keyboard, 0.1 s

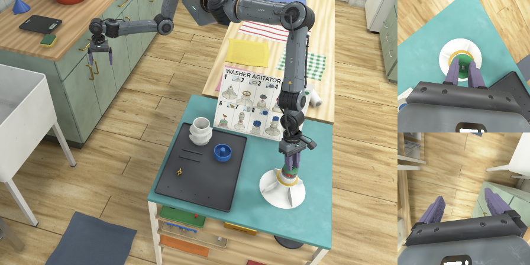R -492 1165 1520, -2 99 -15, -99 -4 -15, 94. L 420 1064 770, 18 93 -33, -88 0 -47, 25. Base. Camera 1238, 3 75 66, 100 -4 0

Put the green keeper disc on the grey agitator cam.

L> f2 x8
